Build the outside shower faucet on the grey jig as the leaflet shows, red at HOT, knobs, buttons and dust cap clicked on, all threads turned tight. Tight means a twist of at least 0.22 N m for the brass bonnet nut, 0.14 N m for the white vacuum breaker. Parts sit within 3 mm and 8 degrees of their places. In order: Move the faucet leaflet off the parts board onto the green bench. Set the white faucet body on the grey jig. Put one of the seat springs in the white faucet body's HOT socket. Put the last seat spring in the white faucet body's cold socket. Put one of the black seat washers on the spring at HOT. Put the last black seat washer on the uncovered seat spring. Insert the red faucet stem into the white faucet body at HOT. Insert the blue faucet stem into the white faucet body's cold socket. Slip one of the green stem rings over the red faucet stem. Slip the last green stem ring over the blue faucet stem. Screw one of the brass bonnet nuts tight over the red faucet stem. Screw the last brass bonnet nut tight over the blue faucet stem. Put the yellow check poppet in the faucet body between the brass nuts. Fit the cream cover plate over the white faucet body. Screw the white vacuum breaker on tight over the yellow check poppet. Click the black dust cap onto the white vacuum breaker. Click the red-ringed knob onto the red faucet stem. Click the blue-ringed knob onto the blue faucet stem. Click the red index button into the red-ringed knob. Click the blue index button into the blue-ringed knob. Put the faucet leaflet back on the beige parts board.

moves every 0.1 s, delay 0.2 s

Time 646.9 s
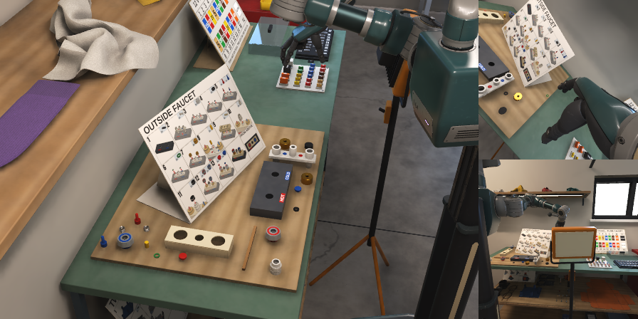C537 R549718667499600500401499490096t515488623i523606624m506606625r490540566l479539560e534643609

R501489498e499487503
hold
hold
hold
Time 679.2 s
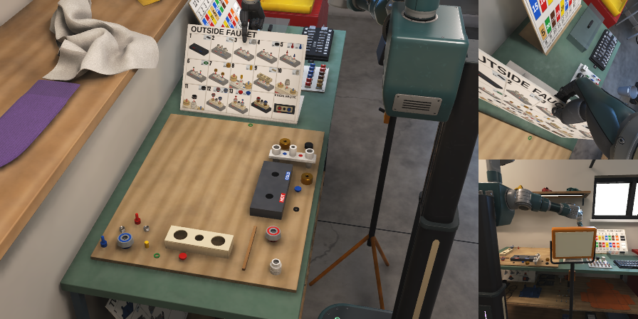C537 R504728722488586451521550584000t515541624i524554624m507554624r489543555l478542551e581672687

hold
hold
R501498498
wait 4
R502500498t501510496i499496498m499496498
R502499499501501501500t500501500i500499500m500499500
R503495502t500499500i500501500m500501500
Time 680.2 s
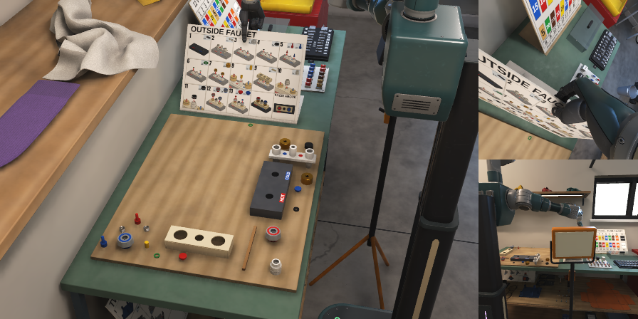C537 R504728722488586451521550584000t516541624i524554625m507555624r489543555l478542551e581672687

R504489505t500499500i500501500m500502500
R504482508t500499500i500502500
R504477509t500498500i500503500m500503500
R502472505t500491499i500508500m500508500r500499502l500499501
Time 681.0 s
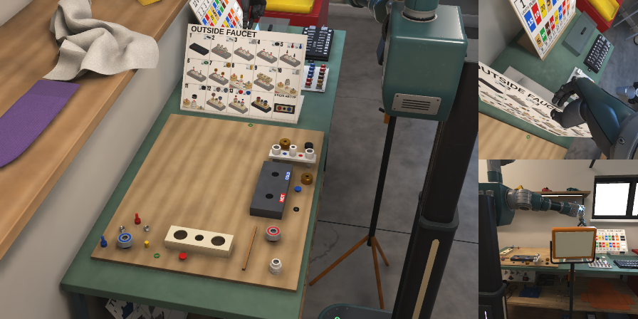C537 R505714726487587452522550584024t515528624i525567625m507567625r490541559l478540554e581667687

R499484490t500496500
Rr500500502
R500496496r500500502l500500501
R501499498l500500501
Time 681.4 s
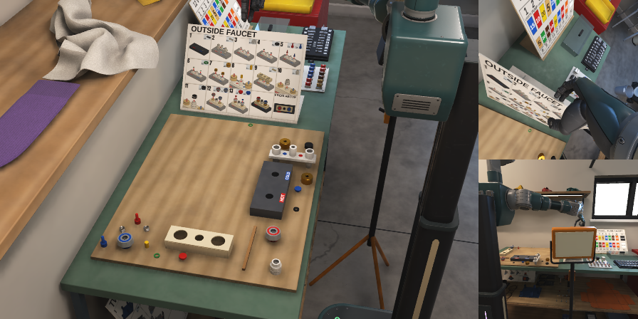C537 R504707722487587452522550584046t515516624i524577625m507577625r491539564l479539558e581665688

Rr500501501
Rr499501501
hold
hold
R507499505t500504500i500496500m500497500
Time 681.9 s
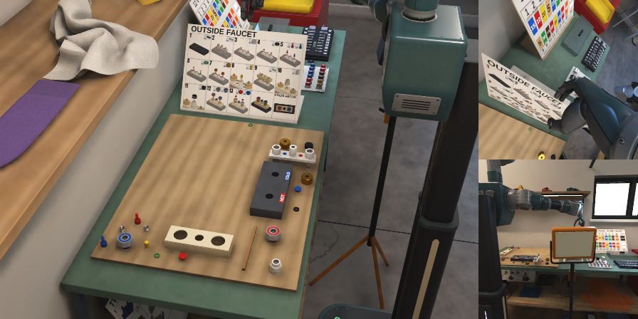C537 R504707722487587452522550584046t515516624i524578625m507577625r490540566l479539560e581665688

R513498512t500505500i500498500m499498500
R518498519t500502500
R519498520t500503500i500499500m500499500
R517499519t500510498i500495499m500495499r500500498l500500498
R514499514t500501500i500499500m501500500r501500500l501500500
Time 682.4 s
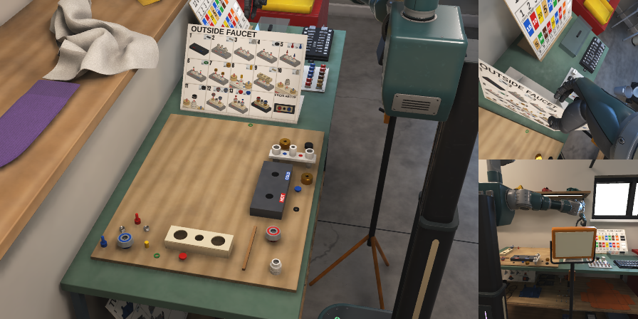C537 R508707728487587452522550584040t515520624i524575625m506575625r490540566l479539560e583664688

R509499507t500507499i500496500m500496500r500500499l500500499
Rt500495501i500501501m500501501r500500501l500500501
hold
R501499498
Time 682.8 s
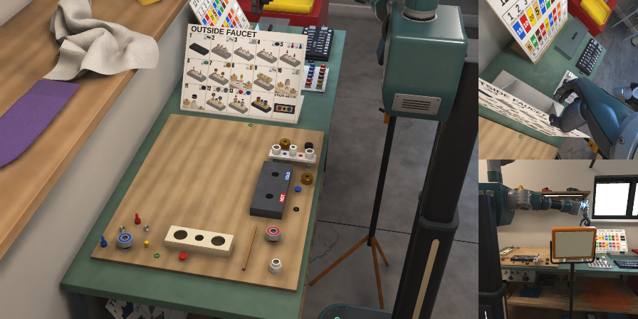C537 R513707734487587452521550584031t515526624i524572625m506572625r490540565l479539559e584664689

Ri500501500m500501500
B500502500
Rt500499500 B500508500
B500516500
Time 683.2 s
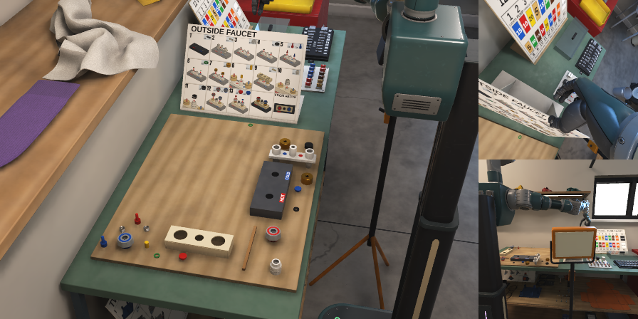C537 R513707734487587452521550584037t515521624i524573625m506573625r490540566l478539560e584664689

B500526500
B500535500
B500543500
B500550501
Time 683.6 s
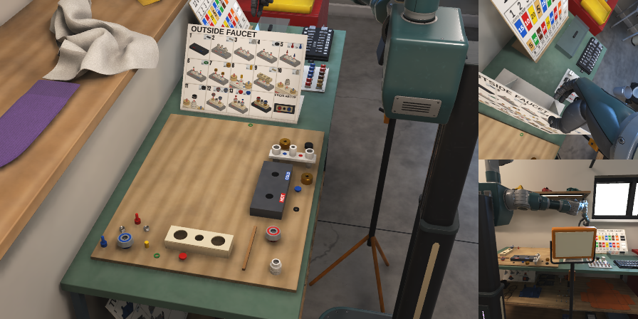C537 R511707727487587452521550584038t515520624i524573625m506573625r490540566l478539560e582664680

B500557501
B500563501
B500567500
B499571500
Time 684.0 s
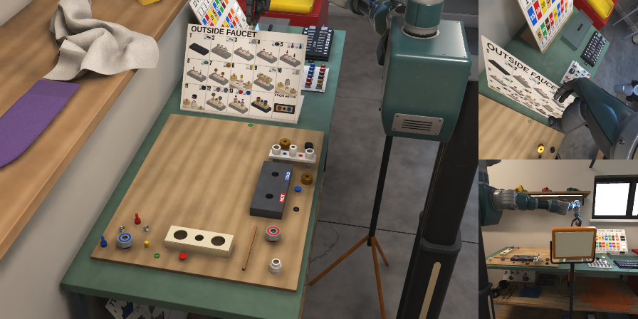C537 R507707706487587452521550584038t515520624i524573625m506573625r490540566l478539560e577664658

B499574500
B500576500
B500576501
B500576501
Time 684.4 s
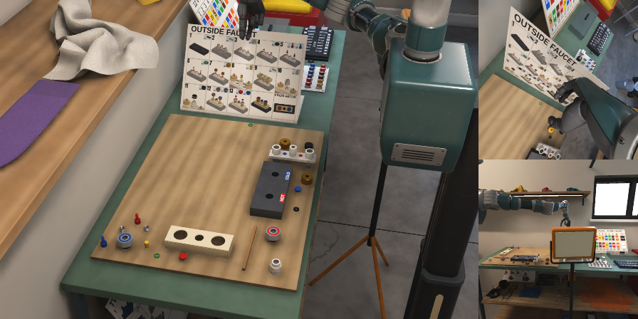C537 R501707678487587452521550584038t515520624i524573625m506573625r490540566l478539560e571664629

B500574501
B500571500
B500567500
B500563500
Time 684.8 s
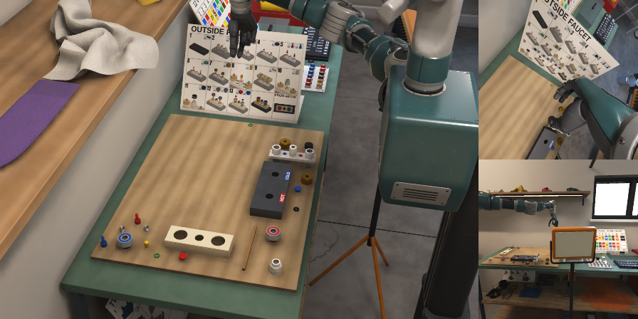C537 R494707648487587452521550584038t515520624i524573625m506573625r490540566l478539560e565664600

B500557500
B500550500
B500542501
B500535500
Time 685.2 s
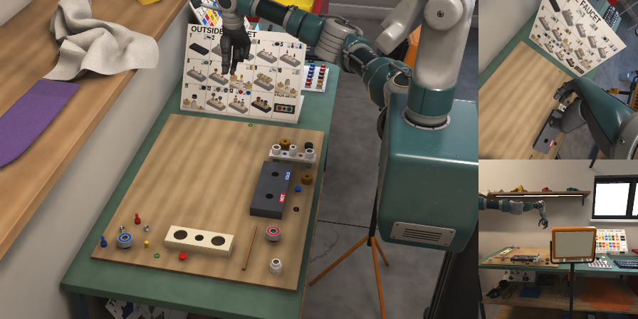C537 R489707623487587452521550584038t515520624i524573625m506573625r490540566l478539560e560664577

B499526500
B500517500
B500508500
hold
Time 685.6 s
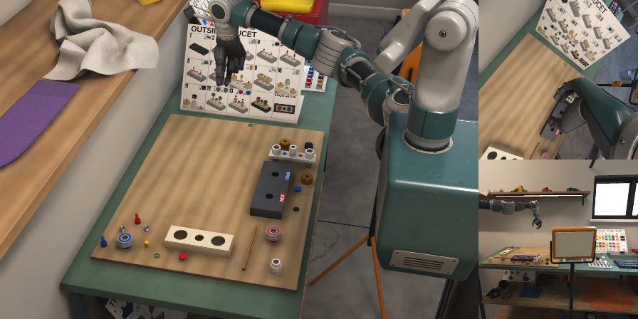C537 R486707610487587452521550584038t515520624i524573625m506573625r490540566l478539560e557664565

hold
hold
hold
hold
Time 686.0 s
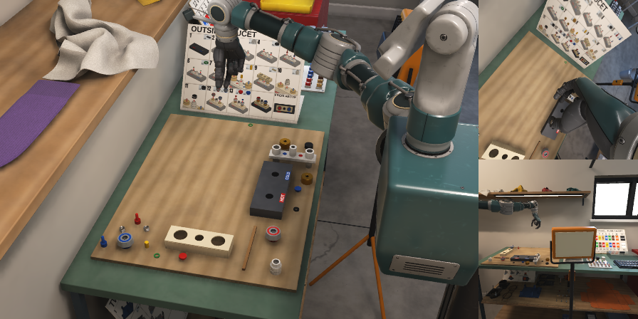C537 R486707610487587452521550584038t515520624i524573625m506573625r490540566l478539560e557664565

hold
hold
hold
R503508495
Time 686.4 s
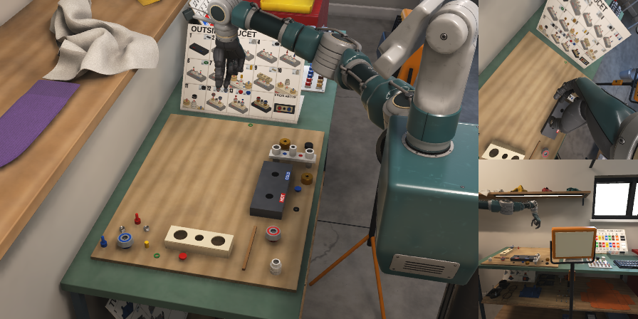C537 R486707610487587452521550584038t515520624i524573625m506573625r490540566l478539560e557664565

R505519491501499500500
R508531487502497499500
R509538485504494499500
R510546483505492499500
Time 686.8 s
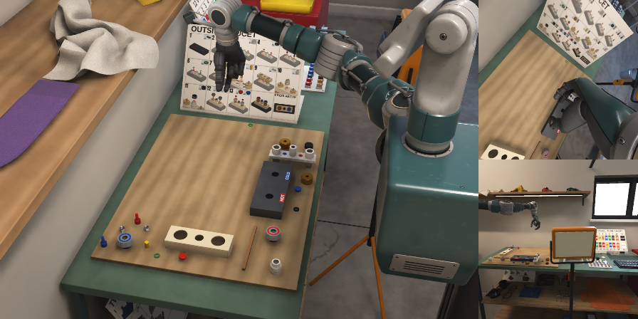C537 R487712608488587452520549585038t515520624i524573625m506573625r490540566l478539560e561667566

R510550481506491499500
R510552480506490499500
R511552480507490500500
R513552479508489500500
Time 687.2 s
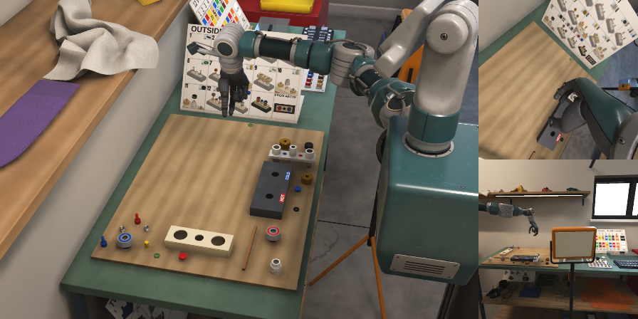C537 R491731602494591458512542590038t515520624i524573625m506573625r490540566l478539560e570672567

R517547479508488500500
R526526482508488500500
R537501488508488500500
R546483499508488501500
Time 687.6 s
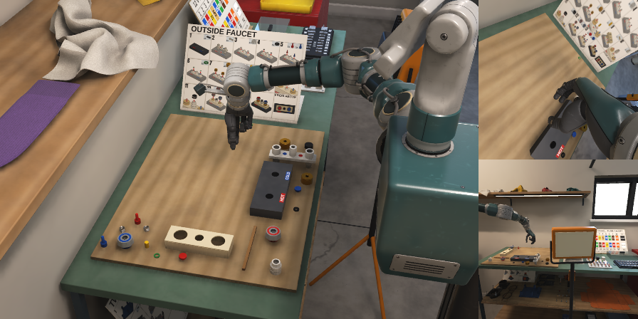C537 R496752594501595468497532595038t515520624i524573625m506573625r490540566l478539560e578673567

R550479509508488501500
R551479517508488501500
R550480520508488501500
R551482521507488502500e537458489
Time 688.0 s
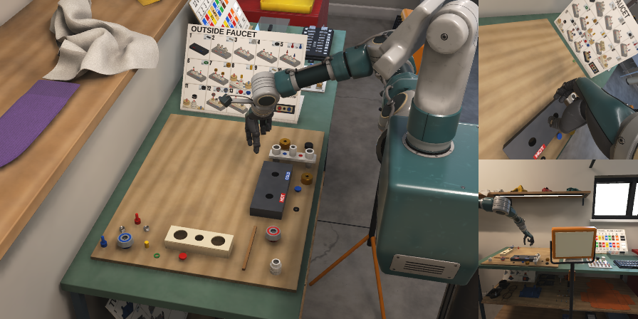C537 R517745598504598481479519596038t515520624i524573625m506573625r490540566l478539560e596658568

R550486522507489502500e533463487
R545499523506490502500
R537515522505491502500
R522528518504492502500
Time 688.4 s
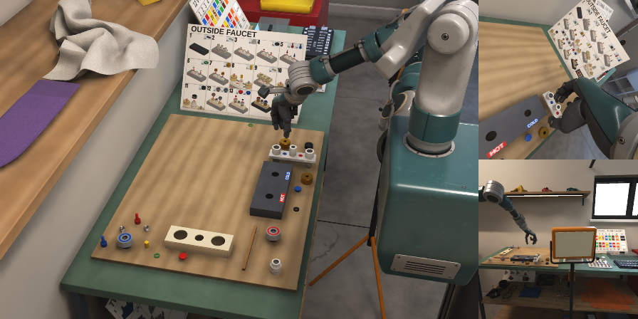C537 R534740606503600491465510593038t515520624i524573625m506573625r490540566l478539560e609643563

R509534513504493502500
R500533508504495501500
R498529505503496501500
R498522503502497501500
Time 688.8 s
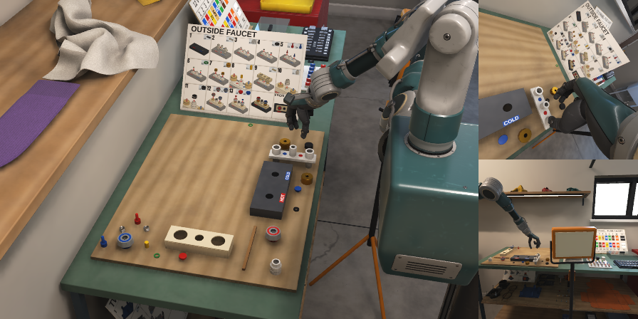C537 R542752614501600497455503589038t515520624i524573625m506573625r490540566l478539560e606647565

R499517501502498501500
R500509500
hold
hold
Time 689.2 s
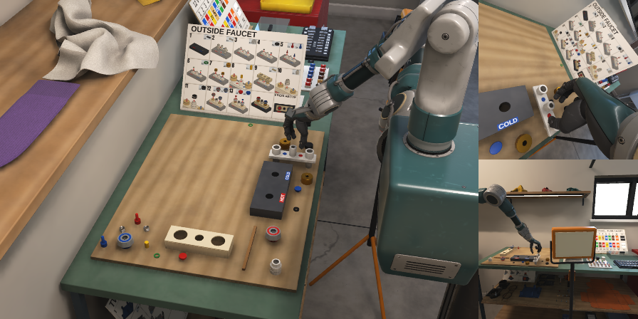C537 R541761616500600500452500588038t515520624i524573625m506573625r490540566l478539560e603652566

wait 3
R500499499
hold
R500500499
R501500499
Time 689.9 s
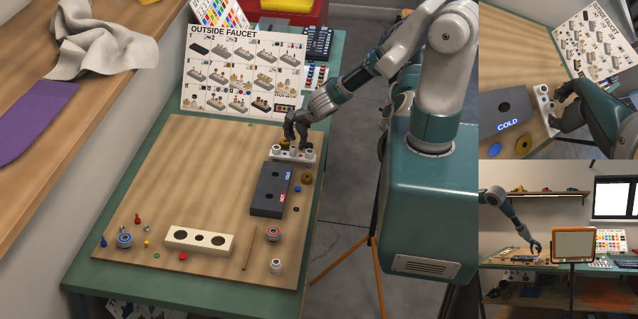C537 R541761616500600500452500588038t515520624i524573625m506573625r490540566l478539560e603652566

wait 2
R498505501
R496511503500501500500
R496516503
R498515502t500503500i500497500m500497500
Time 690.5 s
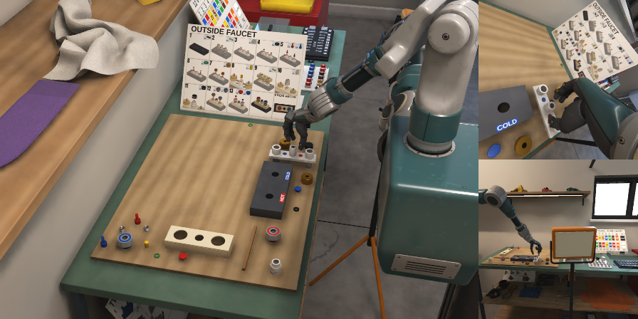C537 R540762617500600500452500588038t515520624i524573625m506573625r490540566l478539560e602654567

R499512500t500505500i500495500m500495500
R500508500t500505500i500495500m500495500
Rt500504500i500495500m500495500
R501501499t500504500i500495500m500495500
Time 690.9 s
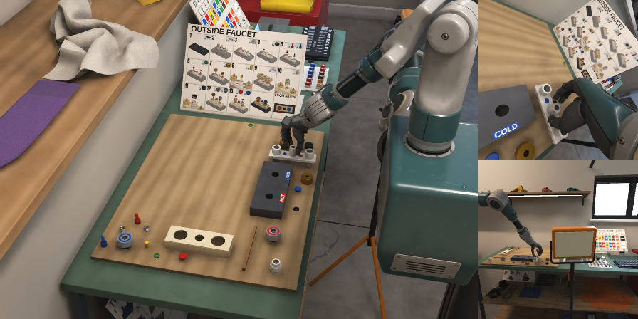C537 R539768618500600500453500588031t515523624i524570625m506570625r490540566l478539560e599658567

Rt500504500i500495500m500495500
Rt500504500i500495500m500495500
R501499498t500504500i500495500m500495500
Rt500504500i500495500m500495500
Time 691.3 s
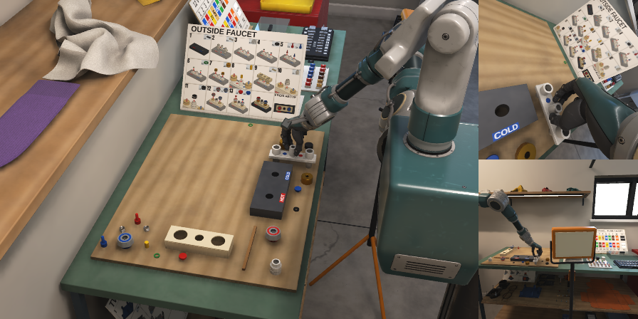C537 R539769618500600500453500588021t515528624i524564626m506564625r490540566l478539560e598658567

Rt500499500i500494500m500499500
Rt500502499i500499499m500499499
Rt500509497i499497498m500496498r500500499l501500499
Rt501517495i499495497m500493497r500500497l501500497
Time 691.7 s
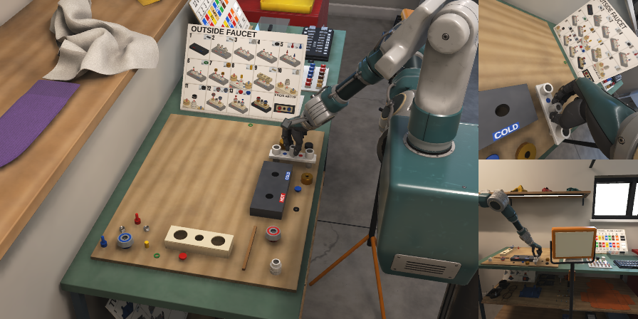C537 R539769618500600500453500588016t515528625i524559626m506561626r490540566l478539560e599658567

Rt501514497i499495499m500494498
Rt501512497i499495499r500500497l501500497
Rm499493497r500500497l501500498
Ri499494498l501500498
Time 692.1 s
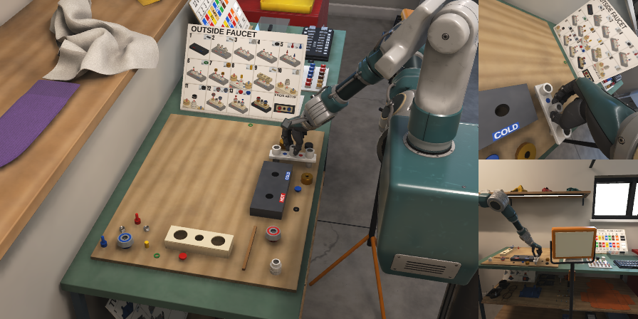C537 R539769618500600500453500588014t515531624i524559625m507561625r490540563l479539557e599658567

Rm499492497r500500497l500500498
R501494498500502500500t501512497l500500498
R501484498500504500500r500501497l500500498
R501472499500508500500t501513496l500501498
